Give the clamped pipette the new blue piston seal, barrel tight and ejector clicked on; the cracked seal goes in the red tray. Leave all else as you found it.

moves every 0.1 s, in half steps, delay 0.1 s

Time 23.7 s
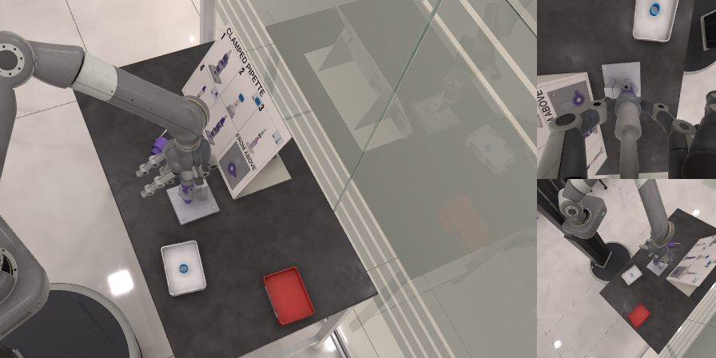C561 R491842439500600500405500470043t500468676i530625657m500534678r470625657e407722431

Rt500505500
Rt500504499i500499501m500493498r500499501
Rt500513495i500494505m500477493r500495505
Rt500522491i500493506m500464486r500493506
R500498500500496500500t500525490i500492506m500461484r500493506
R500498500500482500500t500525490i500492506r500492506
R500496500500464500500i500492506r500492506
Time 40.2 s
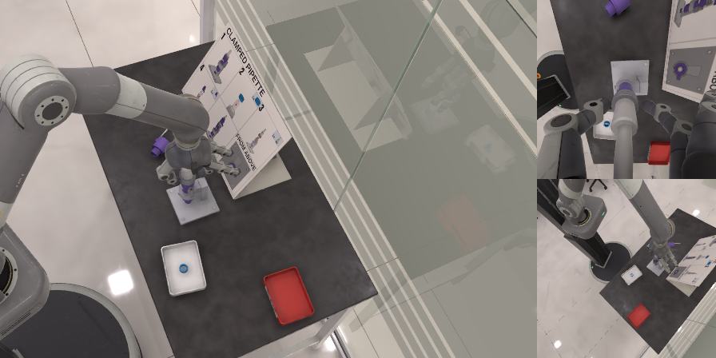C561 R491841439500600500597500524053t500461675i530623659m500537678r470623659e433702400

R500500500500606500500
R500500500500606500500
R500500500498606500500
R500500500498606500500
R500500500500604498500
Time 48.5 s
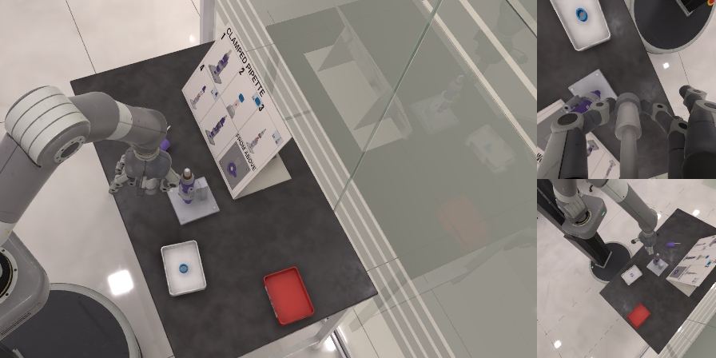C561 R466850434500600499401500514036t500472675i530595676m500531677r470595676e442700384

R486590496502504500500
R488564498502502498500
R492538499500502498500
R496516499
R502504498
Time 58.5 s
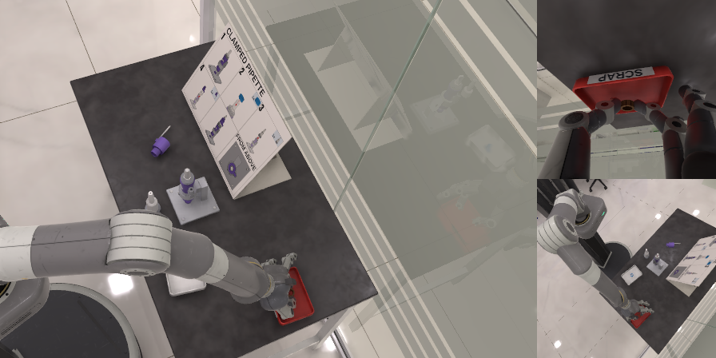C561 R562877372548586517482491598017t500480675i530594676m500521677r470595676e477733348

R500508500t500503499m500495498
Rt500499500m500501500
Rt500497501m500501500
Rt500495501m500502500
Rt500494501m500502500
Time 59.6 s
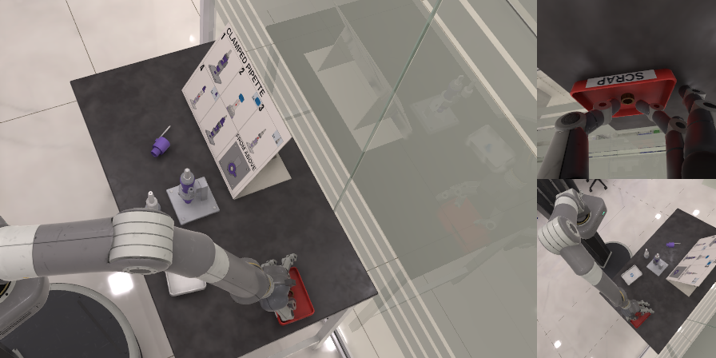C561 R562878372549586516482491598025t500477674i530594676m500526677r470595676e478734349

R498482498t500492502
R500460500i500506497r500505497
R498446500t500500501i500516491m500501500r500516491
R500452500t500502500i500520489r500520488
R500470500i500520488r500519488
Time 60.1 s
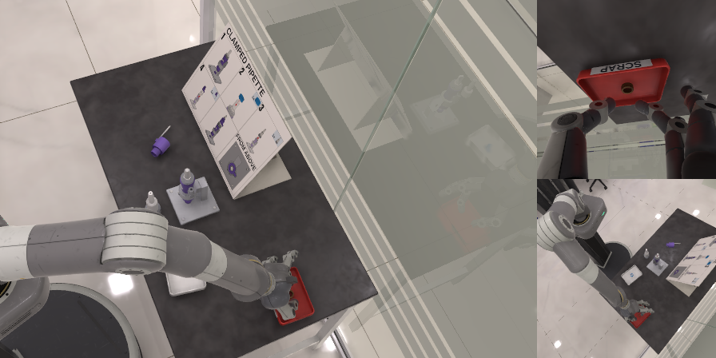C561 R562870372549586517482491598032t500469676i530600674m500525677r470600673e475729347

R500488502i500516489m500501501r500512491
R500496500i500510492r500509493
Rr500507495
Ri500503497r500504497
Rr500502498
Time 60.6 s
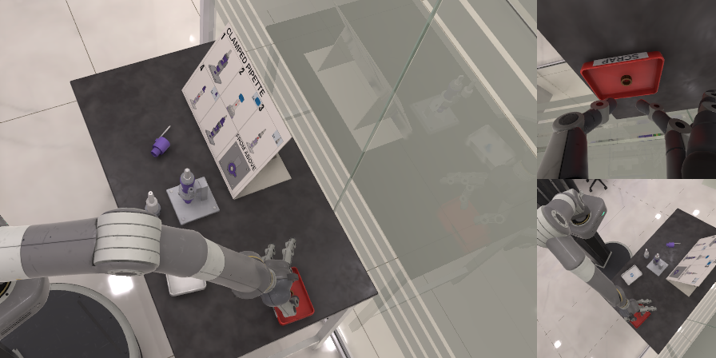C561 R562866372548586517482491598032t500471676i530623659m500527678r470622659e473726345

Rt500491503i500502498m500509502
Rt500470507i500504497m500529506
Rt500449504m500548503
Rt500445497i500502498m500549498r500501500
Rt500462495m500539494
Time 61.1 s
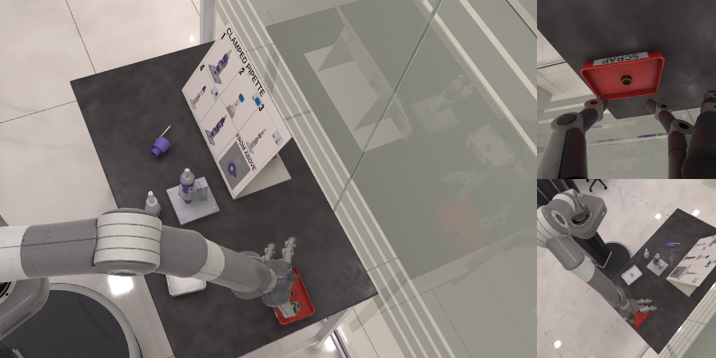C561 R562866372548586517482491598080t500448683i530624658m500552684r470624657e473726345

Rt500479495
Rt500488496
hold
R498500502t500501498m500496499
R487500504498498502500t500511499m500488500
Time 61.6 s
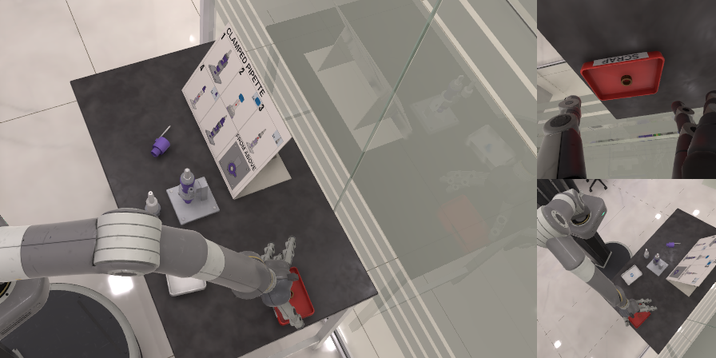C561 R562866372548586517482491598152t500408677i530624657m500590678r470625657e473726345

R475502506495496505500
R449504512493492509500t500510499m500489499
R424506520488488512500t500508499m500489499
R409504524485484516500t500508500m500489500
R401506527485482520500t500507500m500488500
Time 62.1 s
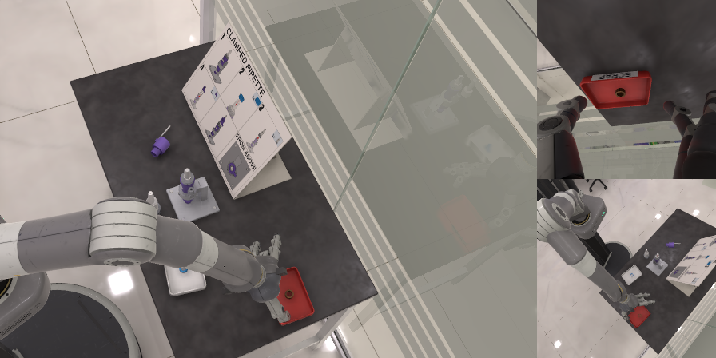C561 R551867374542590514477495597129t500421676i530624657m500574678r470625657e471721350

R397508526487482520500t500507500m500487500
R397508526487482520500t500507500m500488500
R394508528486482522500t500508500m500488500e482480525
R396508528488480522500t500508499m500488500e484484524
R397510526488480522500t500509500m500488496e487488518
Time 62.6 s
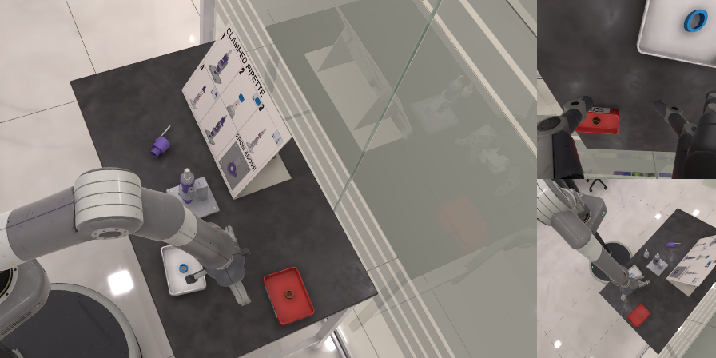C561 R522869381523597508460502592102t500431676i530624657m500556678r470625657e465714358

R397510526490482523500t500509500m500488491
R405508524491484521500t500510500m500487484
R418506521493484517500t500510500m500488486
R439506517496488514500t500510500m500489491
R464504511496494510500t500511496m500491497
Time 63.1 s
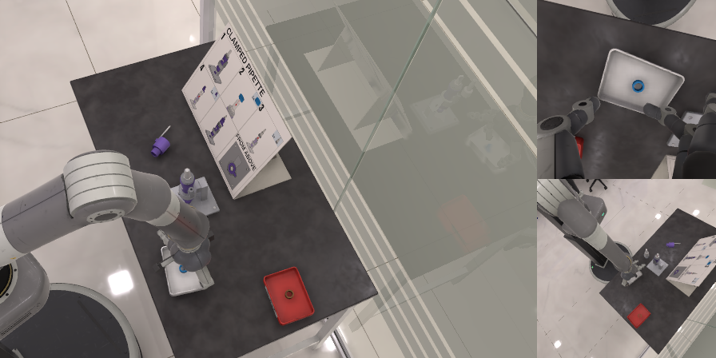C561 R495871388505600501445502583068t500444676i530624657m500535663r470625657e462711363

R483502505t500512490m500496499
Rt500512486m500496500
Rt500512485
Rt500510490m500498500
Rt500508495
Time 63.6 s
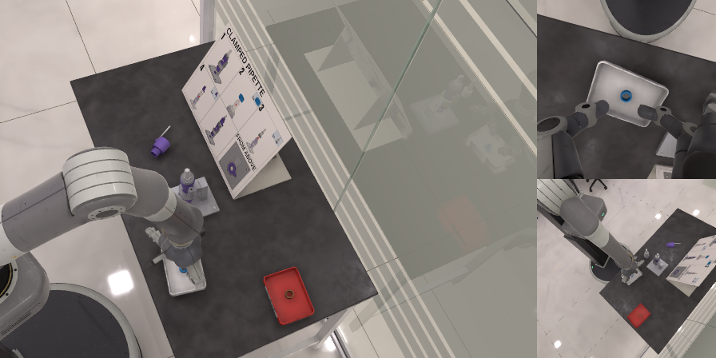C561 R490872389501600500442501582042t500462663i530624657m500527660r470625657e462711364

Rt500506499
Rt500495505m500497499
Rt500500502m500500499
R500512498t500503500
R499528496500498502500m500501500
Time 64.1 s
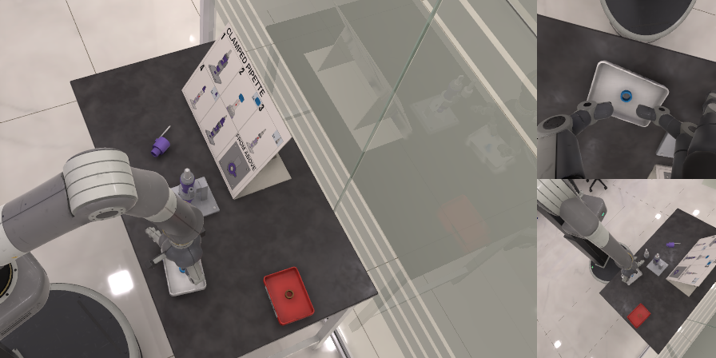C561 R490872389501600500442500582035t500467660i530624657m500525660r470625657e462711364

R499544496t500504498
R498554498
R500544500
R500526500m500499500
R498512498t500504500m500495501
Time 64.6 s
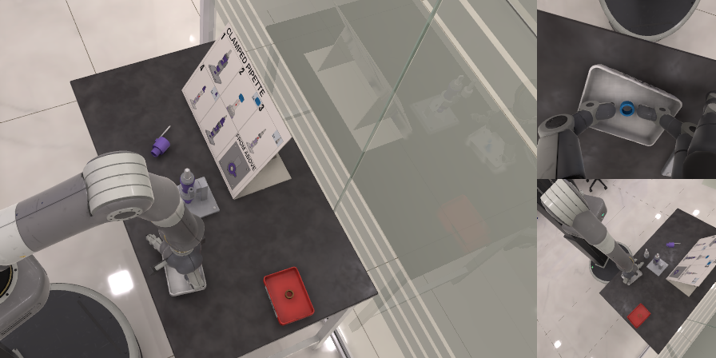C561 R490883389499600500442500581031t500471658i530624657m500526660r470625657e468720368

Rm500496501
R498508500m500496501
Rt500503501m500496501
Rt500503501m500496501
Rm500496501
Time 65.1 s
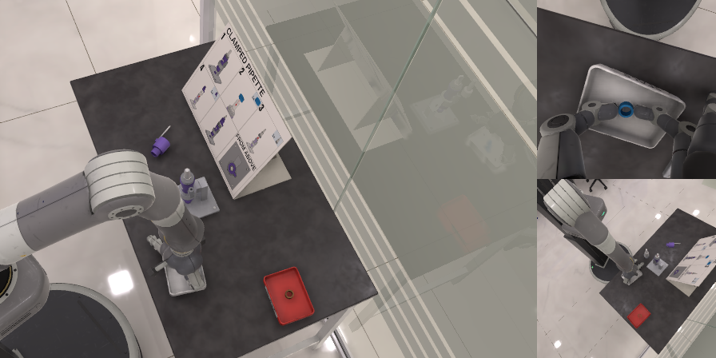C561 R491883388500600500442500581023t500475657i530624657m500521659r470625657e468720369

Rt500499500m500500501
Rt500500499i500496503m500498499r500498502
Rt500501499i500493506m500496498r500493506
Ri500493506r500492507
Rt500503500i500492506r500491507
Ri500492506m500496500r500492506
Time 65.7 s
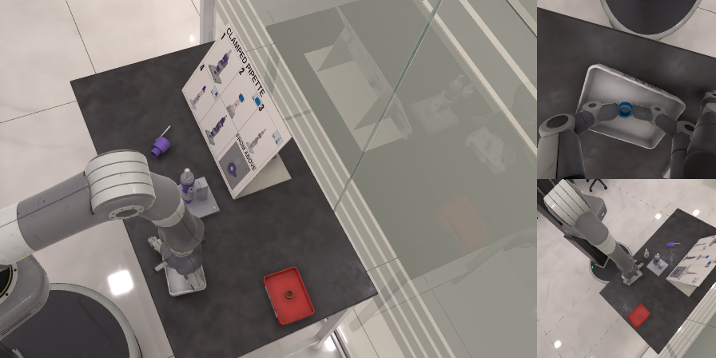C561 R490884388500600500442500581020t500476656i530619662m500518658r470620661e468720369

R498496500i500492506r500492506
R498482498i500492505r500492506
R500464500500498500500t500504500i500492505m500495499r500492505
R499448508500496500500i500492505m500495498r500494504
R500430524500482500500t500504499i500492505m500494498r500495503
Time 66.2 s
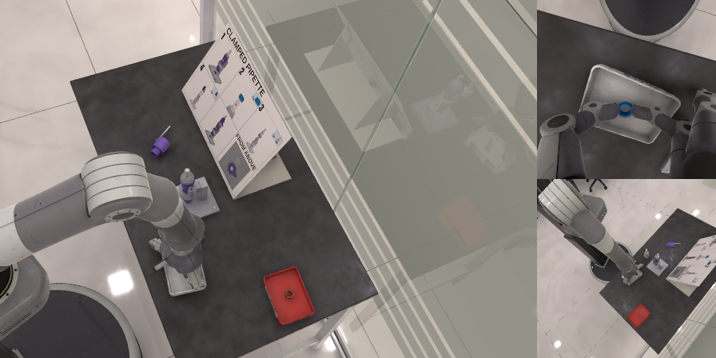C561 R490879389500600500441500581019t500476657i530609669m500518659r470610669e466717366

R501416547500464500500i500492505r500494503
R502410563500454500500i500493504r500496502
R503410573500448502500r500496502
R501414581500448502500r500495502
R500420587500452500500
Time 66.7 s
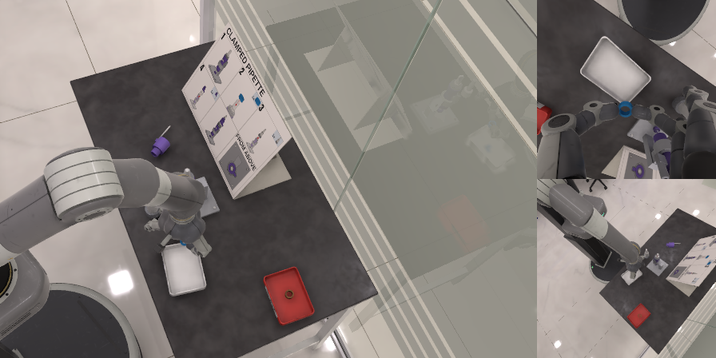C561 R490857402500600500418500557018t500476658i530599675m500518660r470602673e456705360

R502426591500460500500
R501432597500466502500i500499500r500496502
R501442597500476502500
R501454595500484500500
R500468575500490500500i500497501
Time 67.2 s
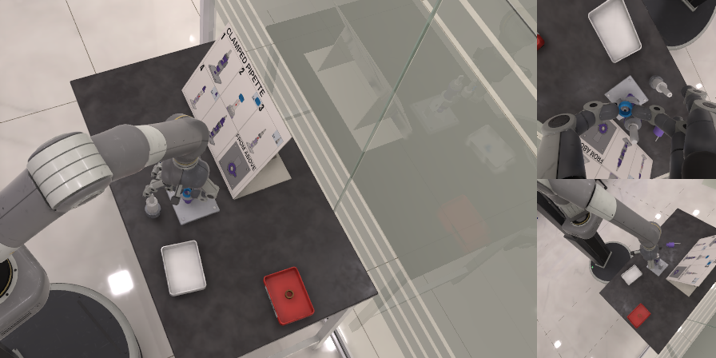C561 R491837427500600500403500524018t500476658i530597676m500518660r470596676e452702365

R500480549
R502490525502498500500
hold
hold
R493508503
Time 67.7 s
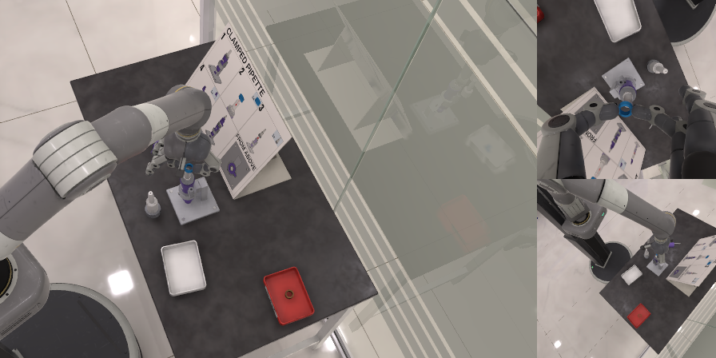C561 R491832439500600500402500519018t500476658i530594676m500518660r470595677e453703370

R491516505
R493518503
R498516502
R500516500
R500518500
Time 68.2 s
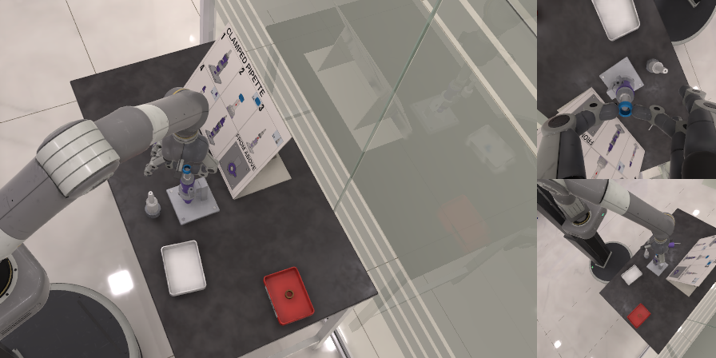C561 R490835440500600500402500519018t500477657i530594676m500518660r470595677e454705372

R500524500
R500528500
R500528502
R500518502
hold
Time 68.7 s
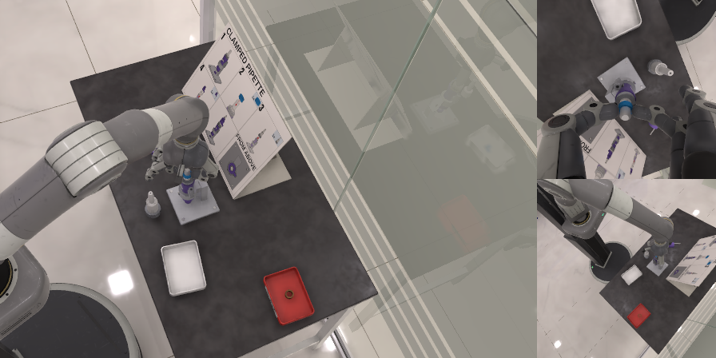C561 R490842440499600500402499519018t500476657i530594676m500518660r470594677e456708373

R500504500
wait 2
Rt500503500
Rt500497506i500505498m500503506r500505497
Rt500476519i500515492m500526519r500515492
Rt500450522i500517491m500555521r500517491
Rt500441513i500516490m500565511r500521487
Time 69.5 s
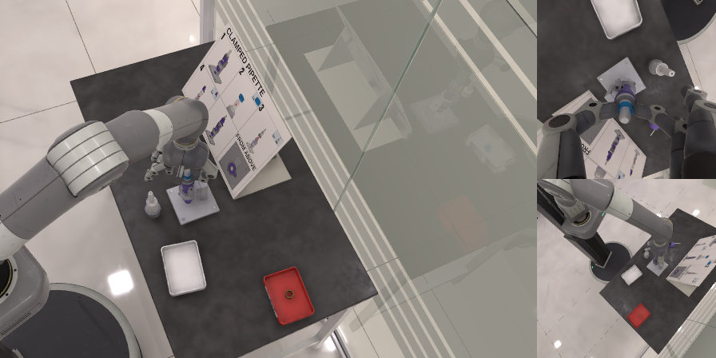C561 R490843440500600500402500519029t500472664i530599674m500524667r470599674e457708374

R500498500t500451502i500516489m500548500r500516489
Rt500472497i500514489r500511491
Rm500509498r500506494
Rt500495498r500505496
R500498500t500502499m500496500
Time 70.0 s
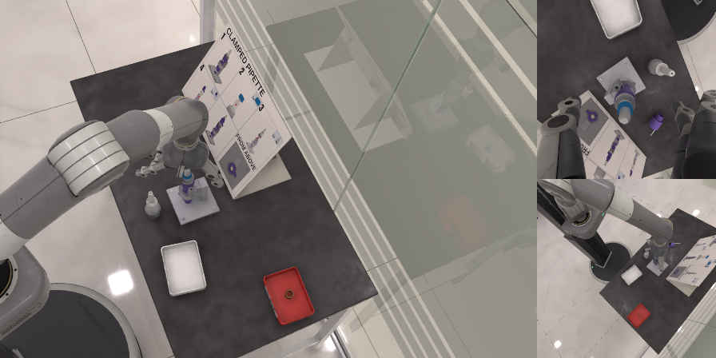C561 R490843440500600500402500519152t500409677i530622660m500590678r470620661e457708374

R500488500t500510499m500488500
R500472500t500510499m500488500
R498452498t500510499m500489499
R492440497t500508499m500489499
R467440491t500507500m500489500
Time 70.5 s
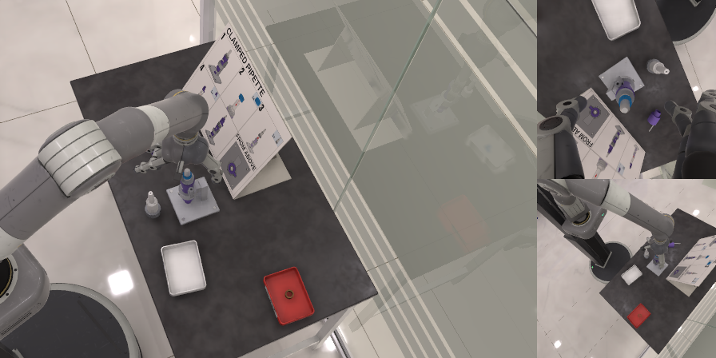C561 R490835440500600500402500519131t500421676i530621660m500576678r470623659e454705372

R442450485t500506500m500488500
R424470480500502500500t500507500m500487500
R420496479t500507500m500488500
R428536481t500508500m500488500
R440568484t500508499m500488500
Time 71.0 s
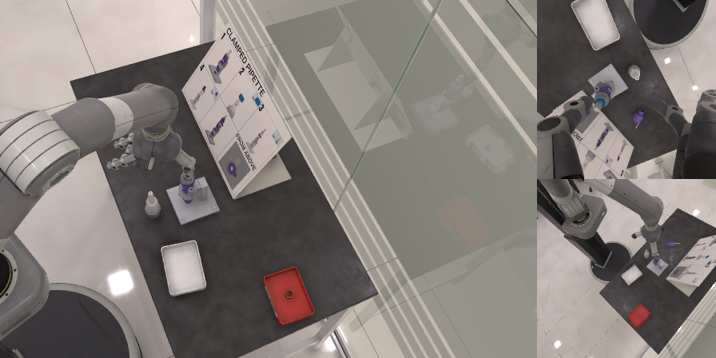C561 R472827435501600501402500520104t500430676i530621660m500557678r470623659e440694367

R457580489t500509500m500488500
R471576491t500509500m500488500
R481558495t500510500m500495500
R488534498t500510500m500495500
R494514497t500510500
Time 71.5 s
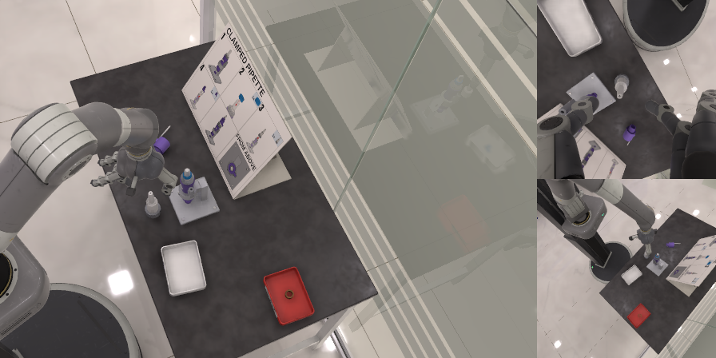C561 R462846433500600500402500520077t500442676i530621660m500543678r470623659e445698374

Rt500511500
Rt500506500m500499500
Rt500502499i500502498m500494499r500501499
Rt500503500i500504497m500499500r500502498
R502500500t500505500m500501500
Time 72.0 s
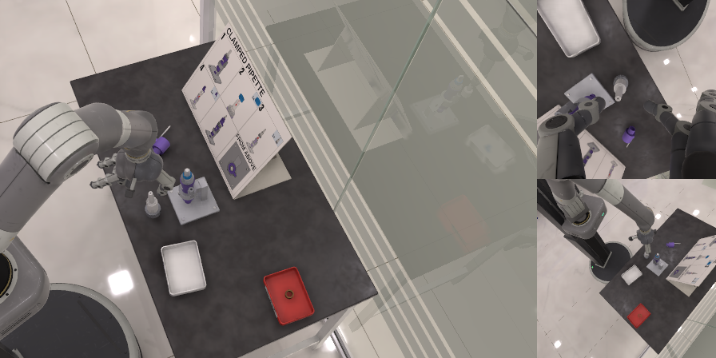C561 R462847432500600500402500520063t500452676i530621661m500539678r470622659e446699375

R511500498
R517500495t500502500i500501499m500497500r500502498
R519502495t500502500i500501499m500501500r500504497
R519502495498500500500
R512500498m500502500r500503497
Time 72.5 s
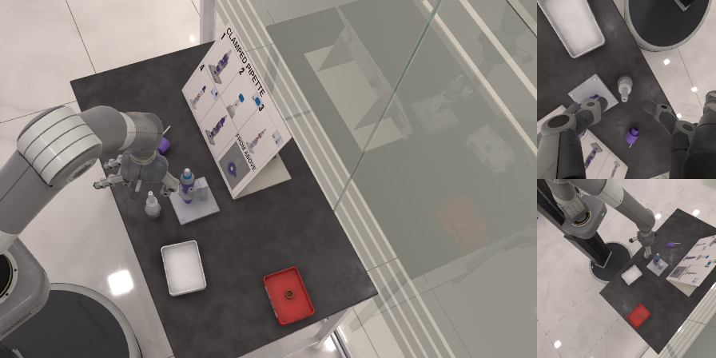C561 R466848431500600500402500520060t500456676i530624657m500539678r470623659e447700374

Rr500501499
hold
hold
R500512500
R500528500
R500552500
